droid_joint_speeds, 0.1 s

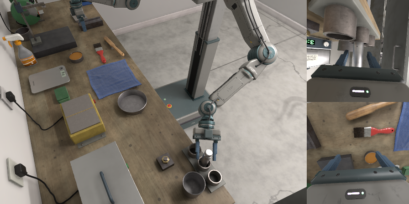R joints 46 0 66 0 -112 0, 724 -239 184, 0 0 -100, 0 100 0, 110. L joints -11 54 76 -16 -45 92, 470 821 88, 45 78 -42, -87 50 0, 58. Torso joints 945. Camera 819 1046 910, -26 -56 -79, -91 42 0

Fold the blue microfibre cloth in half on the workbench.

[0.00, 0.00, 0.00, 0.00, 0.00, 0.00, 0.00, -0.45, 0.26, 0.60, 0.12, -0.42, 0.29, 0.47, 0.000]
